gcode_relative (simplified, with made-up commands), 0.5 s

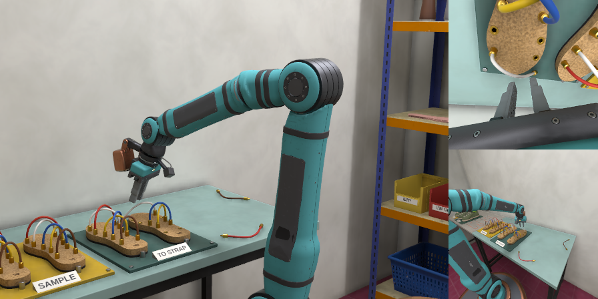R 572 117 97, 31 18 -93, -49 87 1, 24. Camera -980 1003 627, 77 -61 -21, -62 -79 1

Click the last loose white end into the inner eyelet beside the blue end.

G91 G1 X11.2 Y21.4 Z-21.4 A2.3 B-3.4 C23.0 S23.7
